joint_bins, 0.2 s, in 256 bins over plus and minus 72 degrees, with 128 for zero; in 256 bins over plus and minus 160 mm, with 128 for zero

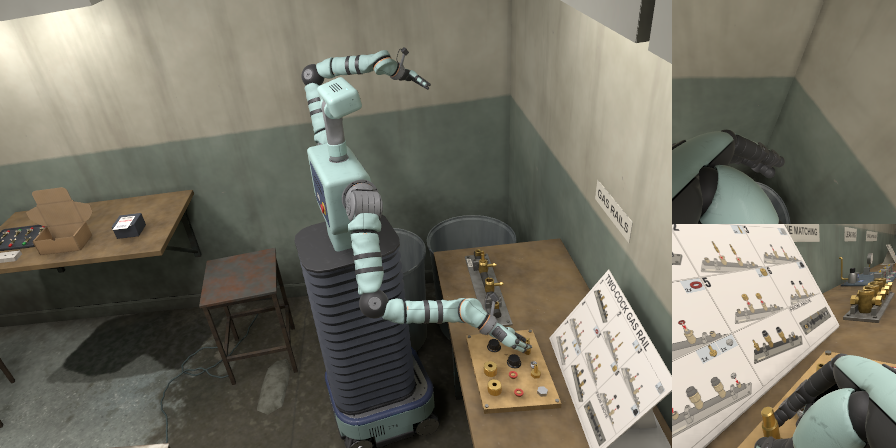R joints -16 39 12 92 4 -44 136, 365 -617 39, 78 -2 -63, -3 -100 0, 5, tips 13 26 104, 13 51 106, 5 36 62. L joints 8 145 25 111 -82 65 -59, 425 237 598, 65 -54 -53, -41 -84 36, 81, tips 13 10 103, 18 -89 104, 3 -89 105. Torso joints 376. Base. Camera -292 -1665 1287, 12 84 -53, 96 -24 -16

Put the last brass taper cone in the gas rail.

128 128 128 128 128 128 128 0 128 130 128 129 125 128 128 128 128 128 128 128 128 128 128 128 255 128 128 128 128 128 128 128 128 128 128 128 128 128
